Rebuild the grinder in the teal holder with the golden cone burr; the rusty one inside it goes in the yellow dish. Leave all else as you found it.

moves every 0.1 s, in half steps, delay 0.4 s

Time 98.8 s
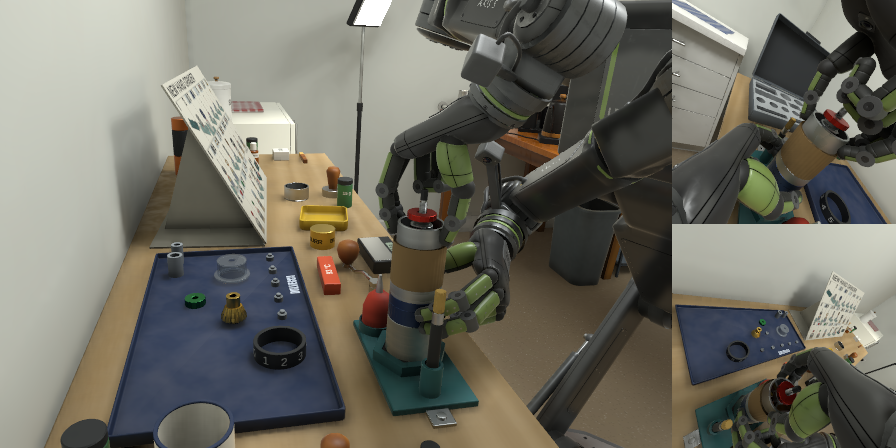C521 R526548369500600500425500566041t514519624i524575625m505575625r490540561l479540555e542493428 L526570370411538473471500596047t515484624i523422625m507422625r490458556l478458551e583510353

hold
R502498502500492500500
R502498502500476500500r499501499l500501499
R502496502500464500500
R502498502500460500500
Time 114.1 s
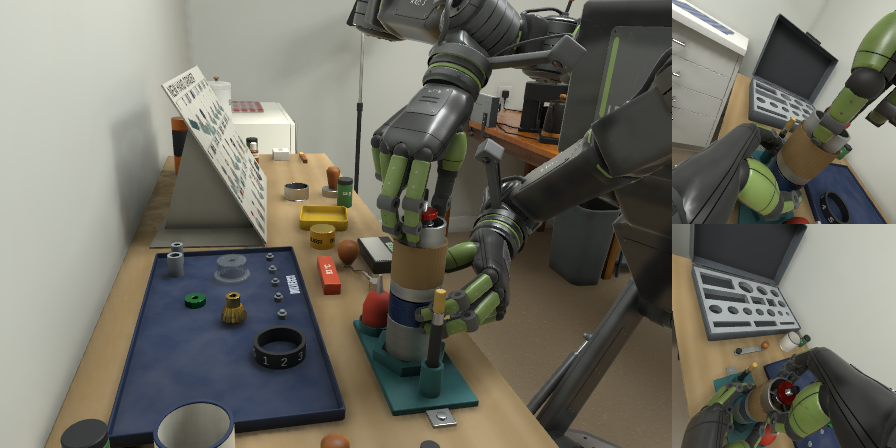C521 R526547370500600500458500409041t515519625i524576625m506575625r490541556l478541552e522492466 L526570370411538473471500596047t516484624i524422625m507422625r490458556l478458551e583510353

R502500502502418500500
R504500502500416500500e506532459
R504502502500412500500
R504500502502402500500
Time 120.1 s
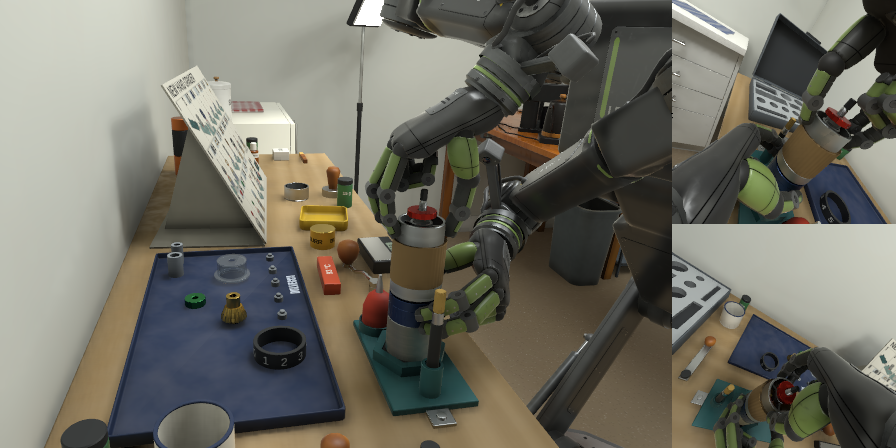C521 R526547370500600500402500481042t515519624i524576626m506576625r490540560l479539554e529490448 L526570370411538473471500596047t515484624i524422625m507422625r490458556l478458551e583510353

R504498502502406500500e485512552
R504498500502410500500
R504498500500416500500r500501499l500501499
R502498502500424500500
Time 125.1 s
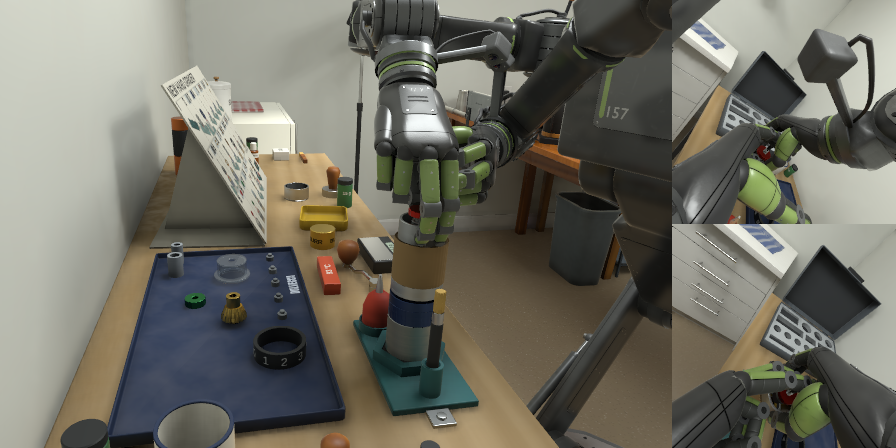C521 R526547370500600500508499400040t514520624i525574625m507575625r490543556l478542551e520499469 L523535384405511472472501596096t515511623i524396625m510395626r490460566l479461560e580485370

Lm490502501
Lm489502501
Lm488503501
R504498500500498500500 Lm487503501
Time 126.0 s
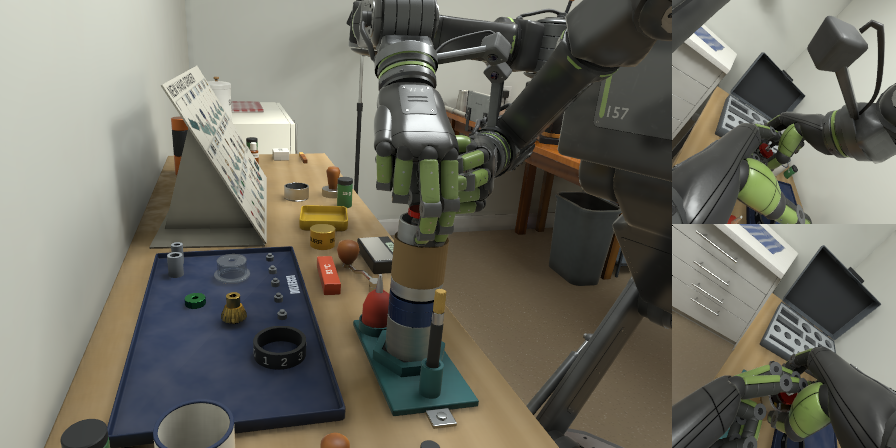C521 R526547370500600499509499400040t515520624i525575625m507575625r490543556l478542551e520499469 L522536384405510471471503596096t515511623i525396625m513395625r490460566l479461560e579487371

R506482499 Lm485504501
R506480499 Lm484504500
R504478500
R504476500 Lm483504500
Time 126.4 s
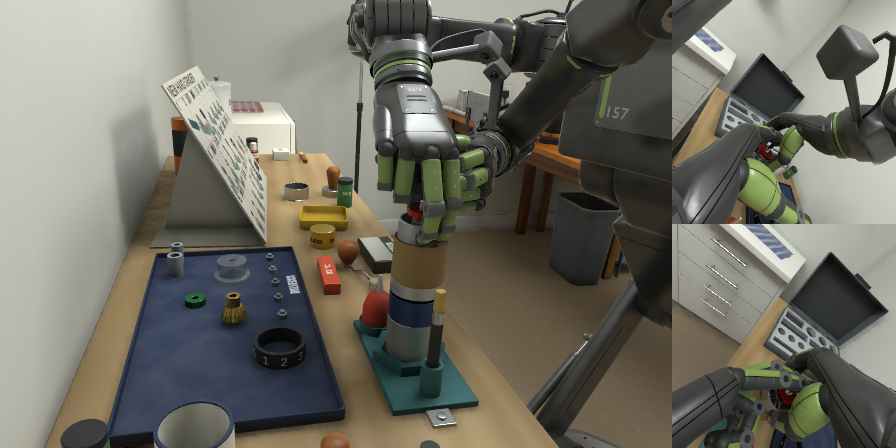C521 R526546370500600500516500401040t515520624i525575625m507575625r490543556l478542551e520500468 L522536384405509471471504596096t515511623i524396625m511395625r490460566l479461560e579486371

R504476500
R504476498 Lm482504500
R504478498
Lm481504500
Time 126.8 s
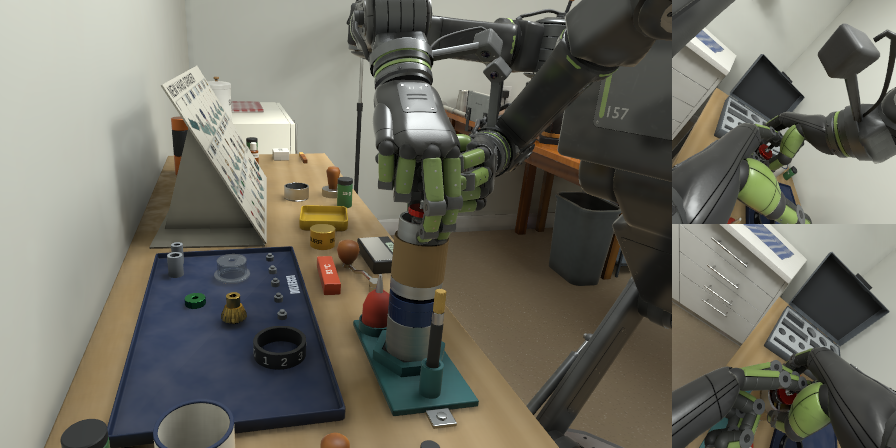C521 R526546370500600500516500401040t515520624i525575625m507575625r490543556l478542551e520500468 L522536384405509471471504596096t515511623i524396625m511396625r490460566l479461560e579486371

Lm481505500
Lm481505500
L504518500
Rt508548478i496473492m498474490 L504516500t500491501i500506501m488508500
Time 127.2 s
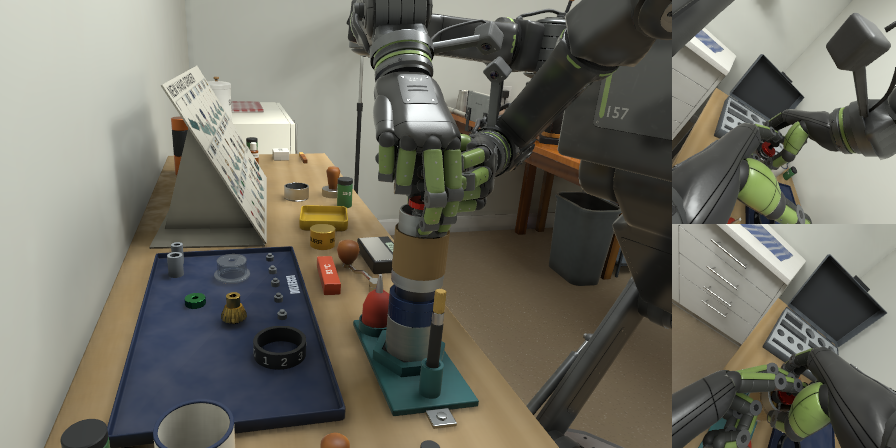C521 R526543370500600500516500401040t515520624i525575625m507575625r490543556l478542551e520499468 L522536384405509471471505596096t515511623i524396625m510395625r490460566l479461560e579486371

Rt508542483i496477493m498478492r500500499 L504506500t500485501i500515501m494513500
Rt507538486i496479494m499480493 L504494500t499487500m496513500
Rt504536488i497480495m501483494 L504488502t499491500i500510500m497513501
Rt501534489i498481495m501485495 L504484502i500504500m497512501
Rt499532491i499482496m501486496 L512486503t500493500m499501500r500500499e504486500
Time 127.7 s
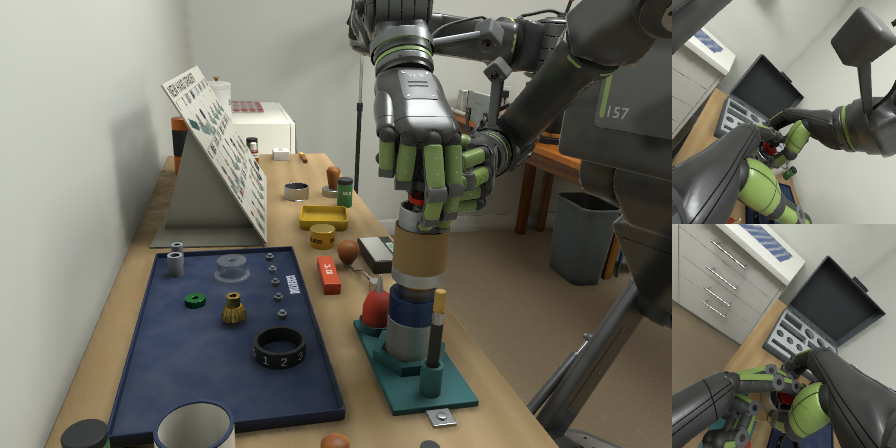C521 R526543370500600500516500401040t516520625i525575625m505575625r490543556l478542551e520499468 L522536384405509471471505596091t516505624i524401625m510397625r490460566l479461560e579486371

Rt499531491i499483496 L525490508t501487500i500505500m500502500r500500498l500500498e503478512
Rt499530491m501487496 L541492512t500501500i500499500m500501500r500499500l500501500e505468528
R504496500t500530492i498484497 L558494514t500505500i500499500m500503500l500500501e507458533
R504488500t501529492 L571506507503500494500r500500501l500500501e508464525
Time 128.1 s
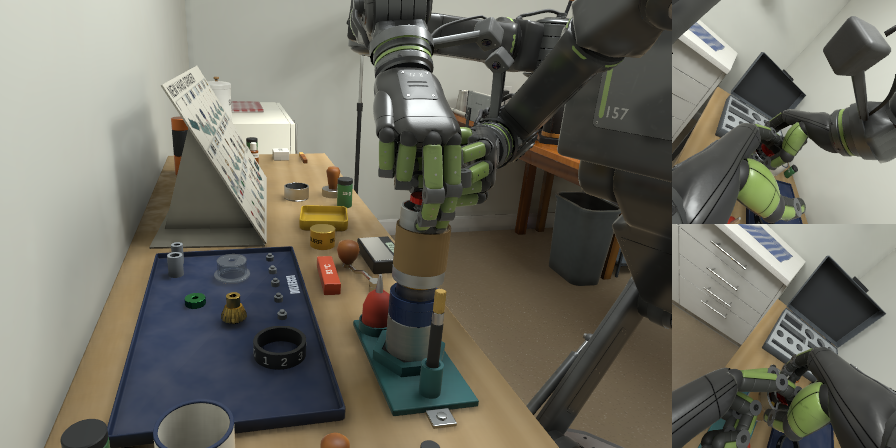C521 R526543370500600500516500401041t520519625i523575625m505574625r490543556l478542551e520499468 L523533384405512472471501596066t515493625i524413626m506412626r490460566l479461560e581483370

R504478500i498485497 L574524495507500485500e506482503
R504464500 L562546474510500479500e502514464
R502446500 L544562458511500473500e501544428
R502426498t501528493m500487496 L530574455511500473500e502564415
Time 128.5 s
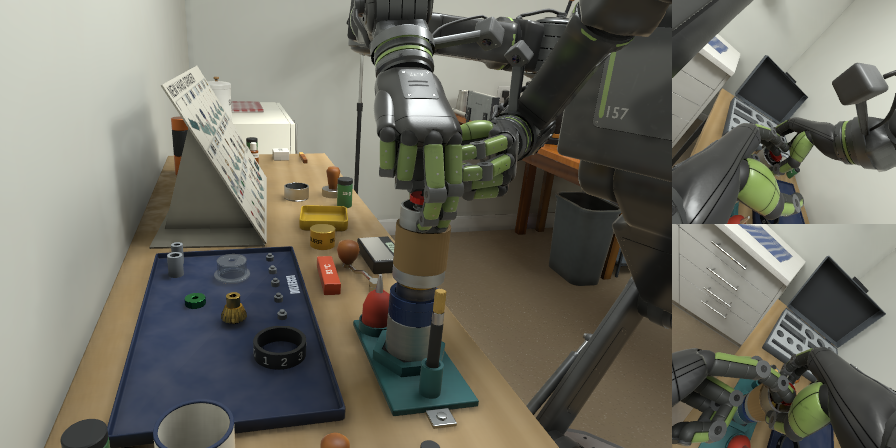C521 R526543370500600500516500401041t516519625i524575625m506575625r490543556l478542551e520498468 L532532386405512472472500596063t515491625i524414626m506413626r490460566l479461560e582475376

R502412498 L522578462510500477500e503574427
R502406502 L512570479505500487500e498568458
R499406510 L503558492502500496500e494558482
R483428534500502500500 L500540500500500498500
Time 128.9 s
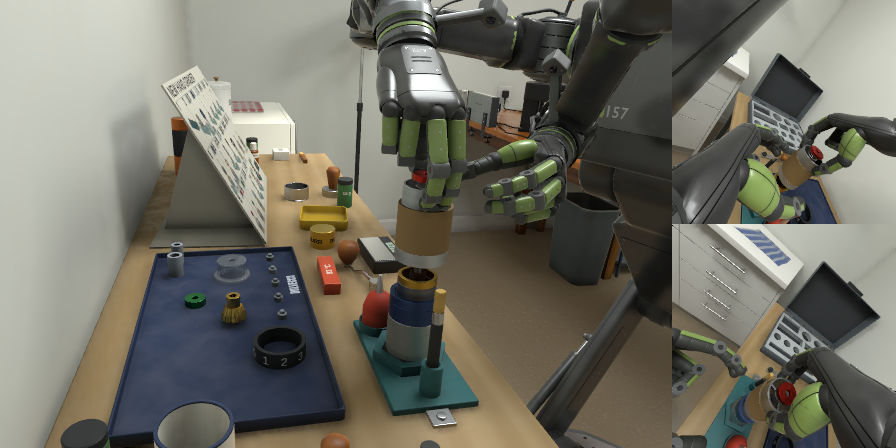C521 R526532370500600500516500401041t516519625i523575625m506574625r490543556l478542551e521493468 L544546379409532474472498596064t515492625i524414626m506413625r490460566l478461560e582483364

R466456560500506500500t501529492i499486497 L500524502
R455490573500506500500e490502565
R457516575500506500500t500528493e491512571
R462546564 L502498500
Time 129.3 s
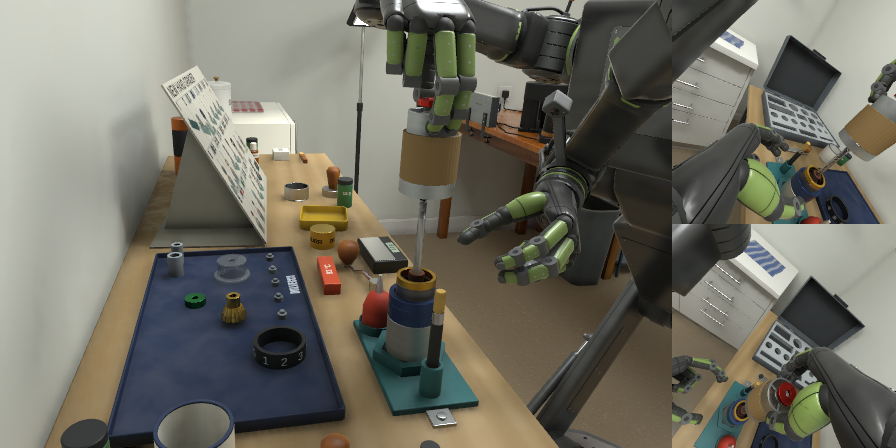C521 R526515371500600500516500401041t516518625i523575625m506574625r490543556l478542551e523485468 L546559376411539475472497596064t515492625i524414626m506413625r490460566l478461560e582495358

R469568551502504500500
R474576543502504500500
R478578540500504500500
R481582534t503528492e498540538
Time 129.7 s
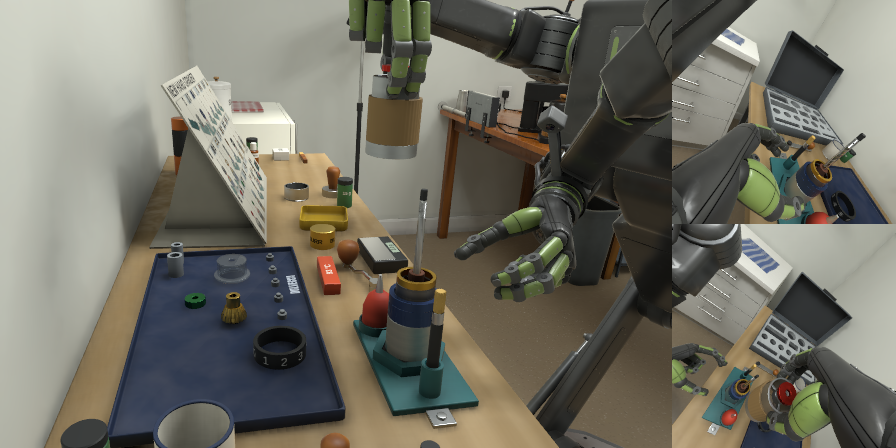C521 R516515386500600499511499401041t515519625i524575625m506575625r490543556l478542551e521488483 L545561376411539475472497596064t515492625i524414626m506413625r490460566l478461560e581496359

R486584525500502500500e499540528
R493588513e500536518
R500590504
R502588500
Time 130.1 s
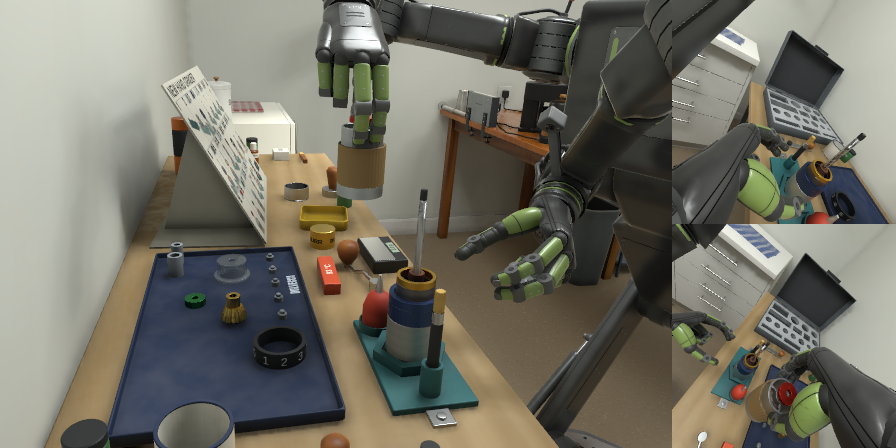C521 R509535397500600500508500400041t514519625i524574625m506575625r490543556l478542551e520497493 L546561376411539475472497596064t515492625i524414626m506413625r490460566l478461560e581496359

R502582498
R504568498
R504550500
R502530500
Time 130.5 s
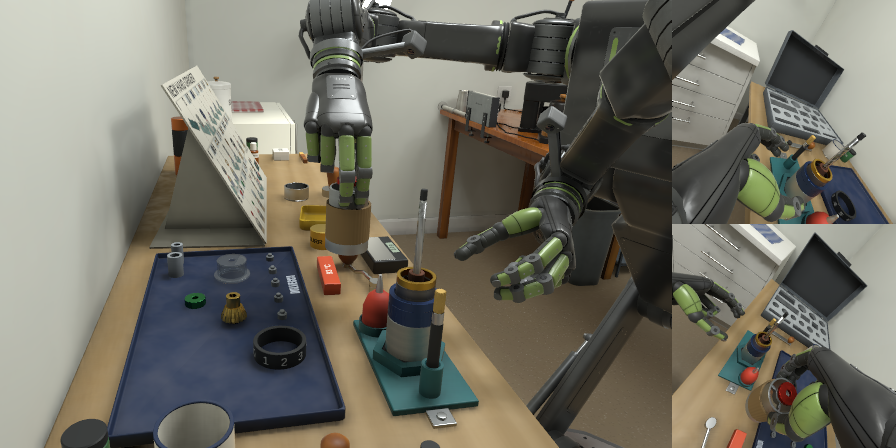C521 R508552399501600500508500400041t514519624i524574625m506575625r490543556l478542551e520506496 L546561376411539475472497596064t515492625i524414626m506413625r490460566l478461560e581496359

R502516500t504528493
R504504498
hold
hold
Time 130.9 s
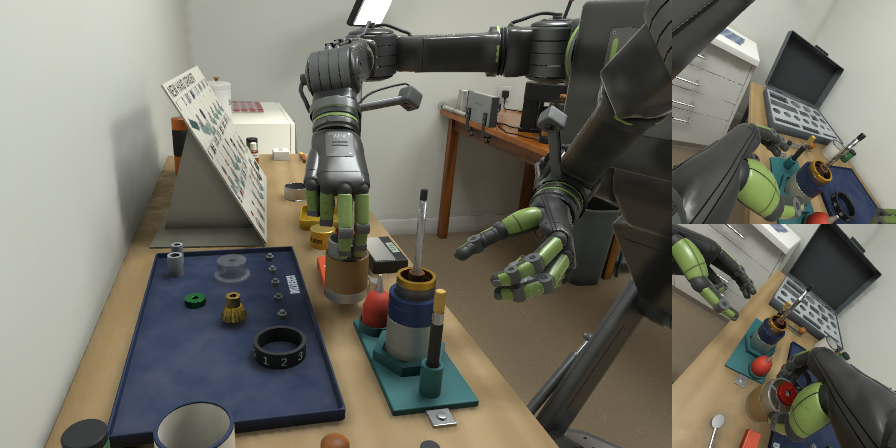C521 R508566399501600500508500400041t514519624i524574625m506575625r490543556l478542551e520512495 L546561376411539475472497596064t515492625i524414626m506413625r490460566l478461560e581496359

hold
R502496500
hold
hold
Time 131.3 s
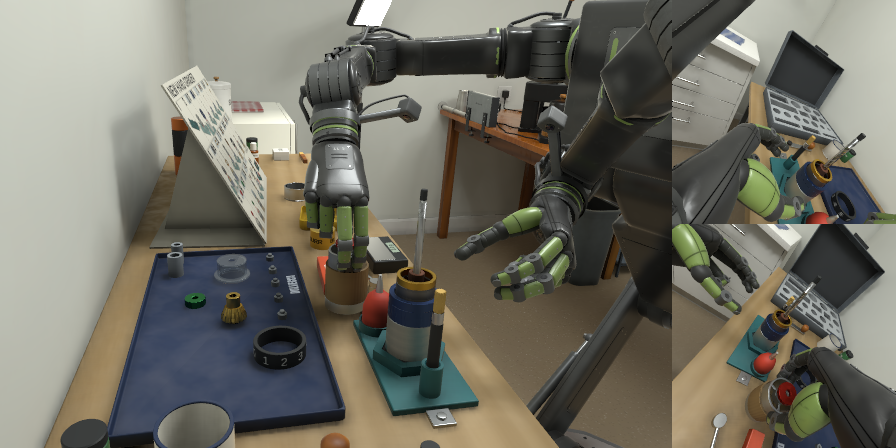C521 R508568398501600500508500400041t516519625i524575625m506575625r490543556l478542551e520512495 L546561376411539475472497596064t515492625i524414626m506413625r490460566l478461560e581496359

R504496498
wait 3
R502498500
R502502500
R502506500
R504506500
R504506500
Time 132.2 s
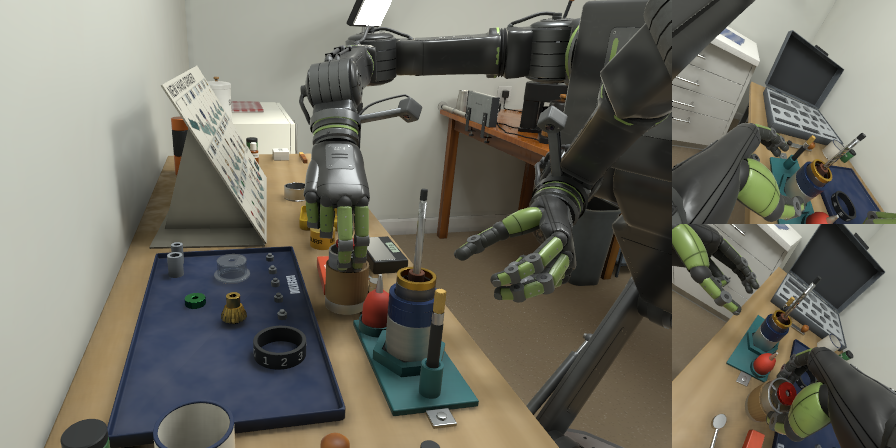C521 R508568398500600500508500400041t516519625i524575625m506575625r490543556l478542551e520512495 L546561376411539475472497596064t515492625i524414626m506413625r490460566l478461560e581496359

R504506500
R502496500
hold
hold
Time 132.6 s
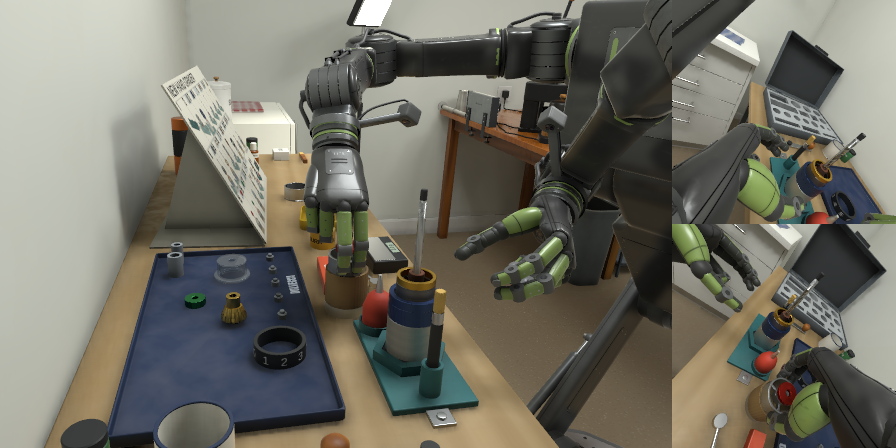C521 R508569398500600500508500400041t516518625i524574625m506575625r490543556l478542551e520513495 L546561376411539475472497596064t515492625i524414626m506413625r490460566l478461560e581496359

hold
hold
hold
Rt501520496i498490498m500491498 L496500498
